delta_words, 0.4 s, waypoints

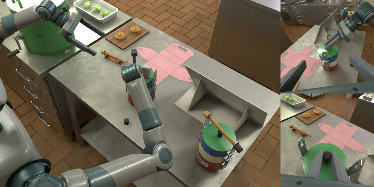R 7 945 962, 14 65 75, 98 1 -18, 25. L -191 814 1001, 81 56 -17, -20 0 -98, 128. Base. Camera 1163, 0 76 65, 100 -1 0

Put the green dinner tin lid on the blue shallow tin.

R down 6 tipaway 0 close 25 L right 0 tipaway 0 open 1 B500500500
